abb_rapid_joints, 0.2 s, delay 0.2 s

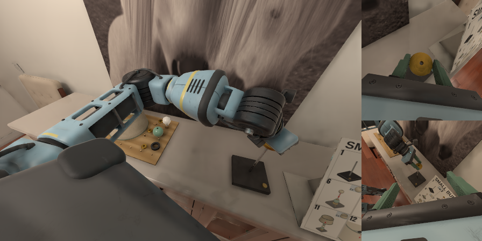R joints 98 59 -18 107 -63 94 -27, 406 -277 467, 36 75 -56, 93 -22 31, 110. L joints 112 21 -84 113 -124 73 63, 507 -39 218, 59 -37 -72, -54 -84 0, 52. Torso joints 460. Base. Head 35 41. Camera 149 49 506, 62 44 -65, 58 -82 0
T_ROB_R: MoveAbsJ [98.4,59.3,-18.4,107.0,-63.2,94.4,-26.7], vmax, fine, tool0;
T_ROB_R: g_MoveTo 110.0;
T_ROB_L: MoveAbsJ [112.3,21.3,-84.2,113.0,-124.1,73.4,63.4], vmax, fine, tool0;
T_ROB_L: g_MoveTo 51.6;
Set_torso [460.4];
Set_base [0.0,0.0,0.0];
Set_head [35.4,40.8];

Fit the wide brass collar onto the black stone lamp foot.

T_ROB_L: MoveAbsJ [111.3,21.3,-84.7,113.1,-125.5,73.0,63.8], vmax, fine, tool0;
T_ROB_L: g_MoveTo 41.8;
